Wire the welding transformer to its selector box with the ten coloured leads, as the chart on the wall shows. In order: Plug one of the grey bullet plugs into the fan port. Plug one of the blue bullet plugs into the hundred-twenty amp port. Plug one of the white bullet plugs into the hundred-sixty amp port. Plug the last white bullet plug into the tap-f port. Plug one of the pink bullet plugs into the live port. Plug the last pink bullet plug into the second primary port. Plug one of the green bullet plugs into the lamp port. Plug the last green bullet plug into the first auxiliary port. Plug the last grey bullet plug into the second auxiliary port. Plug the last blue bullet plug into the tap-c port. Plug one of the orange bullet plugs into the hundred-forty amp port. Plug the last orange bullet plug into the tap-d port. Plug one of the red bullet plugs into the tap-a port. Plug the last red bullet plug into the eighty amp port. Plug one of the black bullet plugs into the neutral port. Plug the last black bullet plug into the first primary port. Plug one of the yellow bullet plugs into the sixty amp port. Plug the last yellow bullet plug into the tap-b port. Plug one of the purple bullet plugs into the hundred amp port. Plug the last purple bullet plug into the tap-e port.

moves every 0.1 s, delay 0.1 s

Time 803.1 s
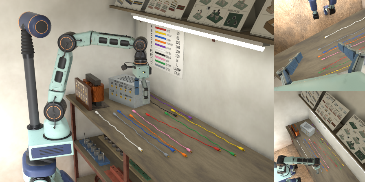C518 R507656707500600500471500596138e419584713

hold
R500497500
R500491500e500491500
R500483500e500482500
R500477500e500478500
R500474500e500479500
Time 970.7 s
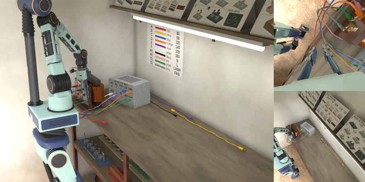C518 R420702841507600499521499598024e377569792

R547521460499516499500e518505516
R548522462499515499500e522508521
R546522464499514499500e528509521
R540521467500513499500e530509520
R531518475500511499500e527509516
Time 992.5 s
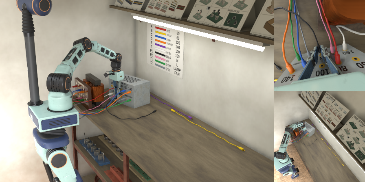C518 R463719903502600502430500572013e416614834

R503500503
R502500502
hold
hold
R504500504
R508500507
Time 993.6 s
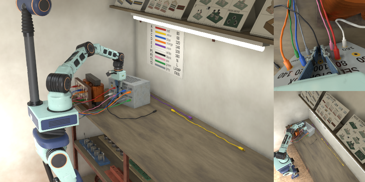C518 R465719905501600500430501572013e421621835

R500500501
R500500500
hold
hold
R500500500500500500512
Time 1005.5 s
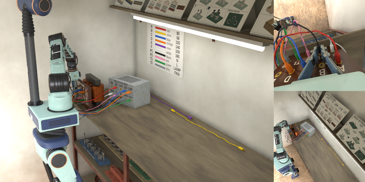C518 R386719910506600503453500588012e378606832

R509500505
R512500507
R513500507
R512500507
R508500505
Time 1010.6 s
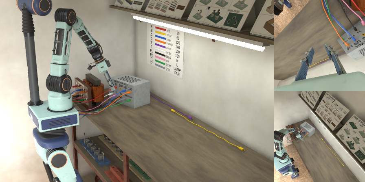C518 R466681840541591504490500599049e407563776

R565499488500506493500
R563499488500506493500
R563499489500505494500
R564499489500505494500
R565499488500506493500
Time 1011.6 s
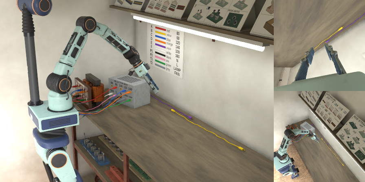C518 R535683827559580492513501599049e435579793

R557528491499506494500
R554535490499506494500
R549541492499506494500
R544543493500506495500
R541544494500505496500e531552509
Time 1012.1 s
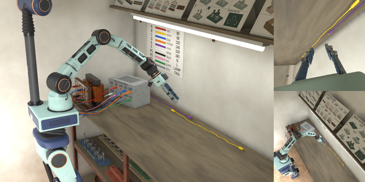C518 R562698821564575483524501597049e450597801

R536540494500504496500e528550504
R530536495500503497500
R521527498500501498500
R513518499
R506510501
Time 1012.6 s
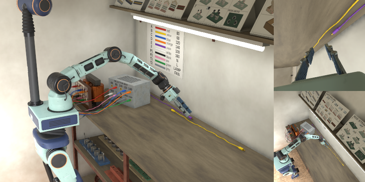C518 R580719818566572478531501595049e465624803

R503505501
hold
R500501500
hold
hold
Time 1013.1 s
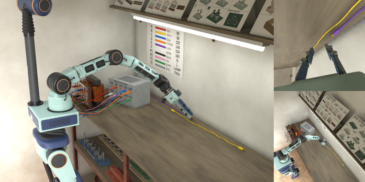C518 R581721817566572478531500595049e466625803

hold
R504502499
R509506498
R515513497500501500500
R517517497
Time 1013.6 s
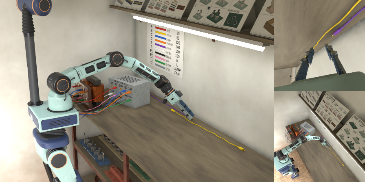C518 R585724817566572478532500595049e468631801

R512516497
R505511499
R501505500
hold
R500500500
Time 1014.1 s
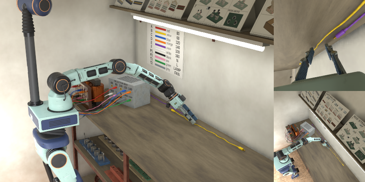C518 R588729816566572478532500595049e471638800

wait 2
R500502500
R500505500
R500507500
R501506500
R500506500
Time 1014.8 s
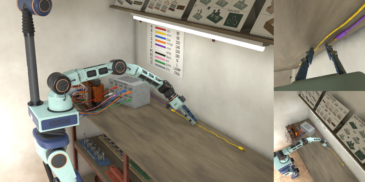C518 R588731816566572478532500595049e471639800

R500500500
hold
hold
hold
hold
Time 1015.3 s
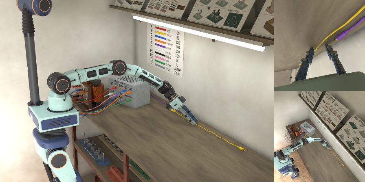C518 R588731816566572478532500595049e471640800

hold
R500500500500500500460
R500500500500500500460
R500500500500500500460
R500500499500500500460
R500500500500500500470
R500500500
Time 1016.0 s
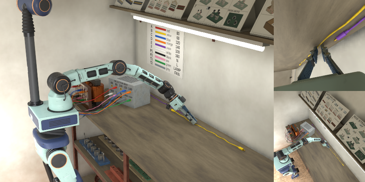C518 R588731816566572478532500595009e471640800

hold
hold
hold
hold
hold
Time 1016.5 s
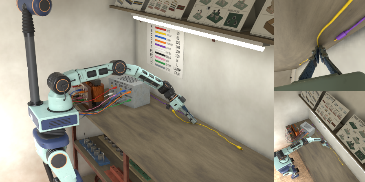C518 R588731816566572478532500595003e471640800

R497496498
R493492496
R486489492500503502500
R479489486501507504500
R473493483502511505500
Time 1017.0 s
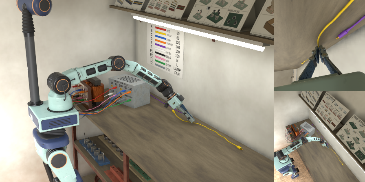C518 R583727812563574476536500593003e468630801

R469497481503514506500
R468500480503516507500
R469500480504516507500
R468500480505516507500
R468500480505516507500
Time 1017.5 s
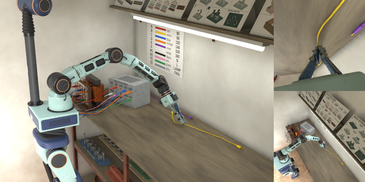C518 R567726803548581467558499582003e466621800

R468500480505516507500
R468500481505516506500
R468500480506516506500
R468500480506515505500e500482484
R467502479506515505500
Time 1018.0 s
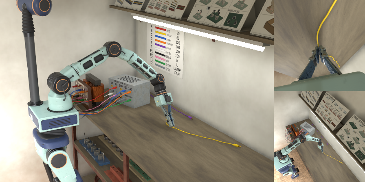C518 R548726791527590464581499559003e464609793

R466503479505514504500
R468506481504509503500
R473508483502505502500
R481507487
R488505492
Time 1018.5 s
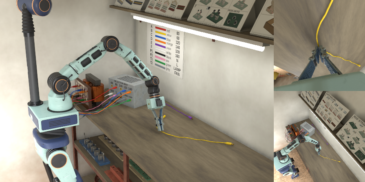C518 R533729781517593467589500546003e462601789

R495502497
hold
R500500500
hold
R500500500500500500539
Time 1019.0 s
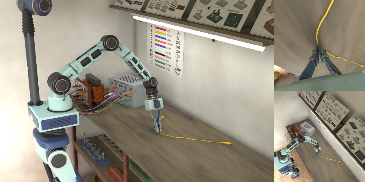C518 R532730780517593466589500546003e461601789

hold
hold
hold
hold
hold
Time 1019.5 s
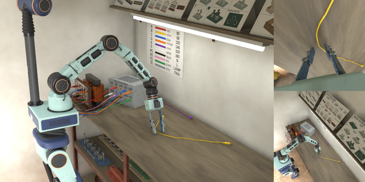C518 R532730780517593466589500546042e461601789

R500499500
R500496501
R499492501
R498484503
R498476504
R498472504
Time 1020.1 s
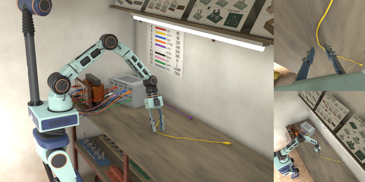C518 R531725781517593467589500546042e458596788

R497475504
R498482503
R499489502
R500495501
hold
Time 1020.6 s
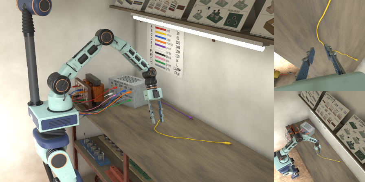C518 R530715782517593467589500546042e455592787

hold
hold
R499500503500497500492
R498500507500492500482
R498500513501485500500
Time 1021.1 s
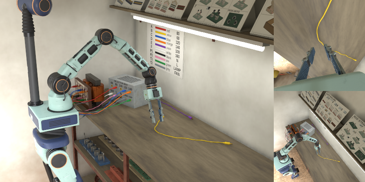C518 R530714784518593467587500549037e454591787

R499500519502479501500e496492492
R502500525502473503500e499493488
R506501529503469504500e503496486
R507501531503467504500e507498483
R507501530503468504500
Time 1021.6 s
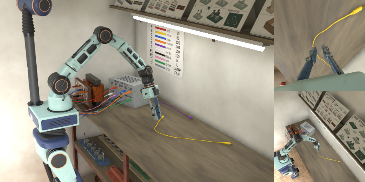C518 R531714798527595483550501587024e454588781

R508501531502467505500
R507501531502467505500
R507501531501467505500
R507501530501467505500
R506502531500467505500
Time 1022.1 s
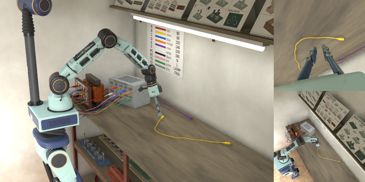C518 R535714815523597502490501599024e462593772

R507501531499467505500
R506501531498467505500
R506501530498467505500
R506502530498467504500
R507503530498468503500
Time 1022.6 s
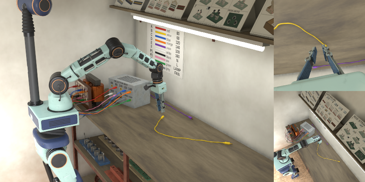C518 R538715831510599509434500575024e472607772

R506505528498471503500
R505506522498477502500
R503507515498485501500
R502506508499492500500
R501504504
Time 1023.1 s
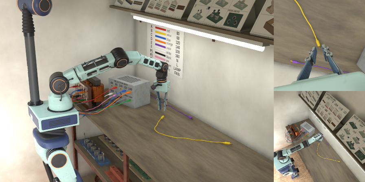C518 R540718842503600507411500546024e476621781

R501502502500499499500
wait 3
R500500500
hold
hold
R499506496500498501500e502504494
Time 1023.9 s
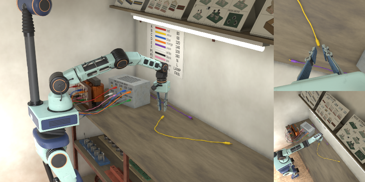C518 R541719842504600507411500545024e475622781

R499512493500497501500e504507490
R500521491500497500500e505508492
R499526492501496500500e505509495
R499524495e504510498
R501515499e502508501
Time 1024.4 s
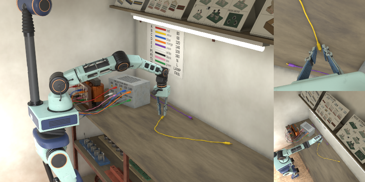C518 R540728839503600508408499539024e478626778

R500508501e501505501
hold
hold
R500502500500500500490
R500502500500500500490
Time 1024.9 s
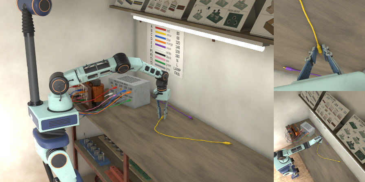C518 R540731839503600509408500539024e478627778

R500502500500500500490
R501501500500500500485
hold
hold
hold
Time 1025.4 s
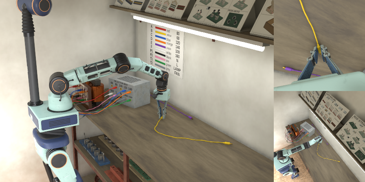C518 R540731839503600509408499539013e478628778

hold
hold
hold
R497495500
R492488501500501500500
R484475502500502500500
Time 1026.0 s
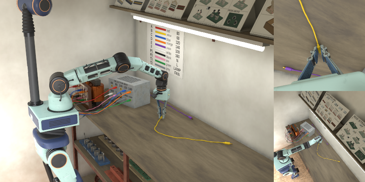C518 R539730839503600509408499540012e478627778

R476464503500502500500
R467456507500502501500
R459455512499502501500
R453460518
R448468524500501501500e477467504
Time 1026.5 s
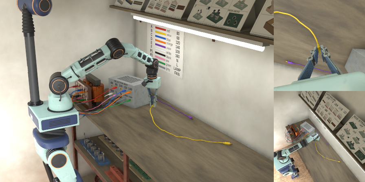C518 R523709843504600508410500543012e470606775

R446477530e479475509
R445485533e480480515
R445489535499499501500e480484518
R445490534e480487519
R445490535500499500500e480489519
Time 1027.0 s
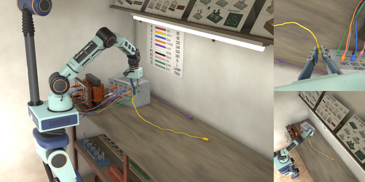C518 R490698861504600508410500543012e456590783

R446490537501499500500
R450492541
R454494545
R460497551500502501500
R467499555500503500500
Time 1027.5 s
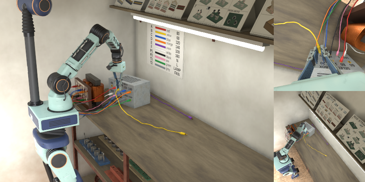C518 R463694884503600508410500543012e446590799

R472501557501505500500
R474502559501508500500
R475502553501514499500
R476504543501519499500e478528536
R480511532501519499500e482527528
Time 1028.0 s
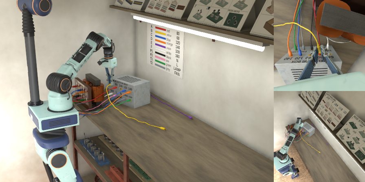C518 R448696912505600506421500561012e435607822

R485520522501514500500
R492520512501508500500
R497515505
R499508501500501501500
R500504500
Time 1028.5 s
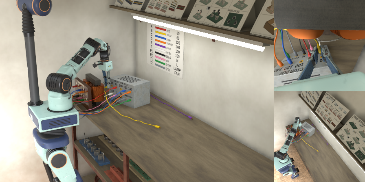C518 R443704918505600506431499572012e431615829

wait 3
R500500500
hold
hold
R501500503500500499500
R503499505
R504499506500501499500
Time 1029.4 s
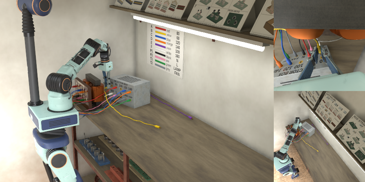C518 R444704919505600506430500572012e430617830

R505500505
R505500504
R504500504
R502500503
hold
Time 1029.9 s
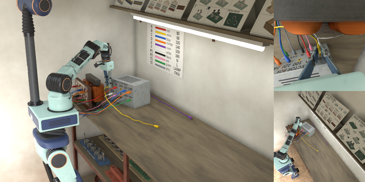C518 R446704921506600505431500573012e429620832

hold
R504500505
R507500508
R510500511
R511500511
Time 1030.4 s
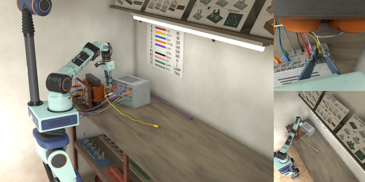C518 R447704922506600504431501573012e428623833

hold
hold
R503500504
R500501501
R499500500
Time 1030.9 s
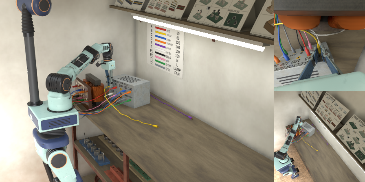C518 R448704923506600504431501573012e428625834

hold
R500500500
hold
R500500500500500500512
hold
hold
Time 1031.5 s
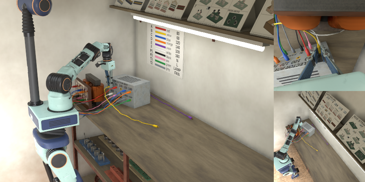C518 R448704923506600505431500573016e428624833

hold
hold
hold
R498495498
R496489494
R498481485500502500500
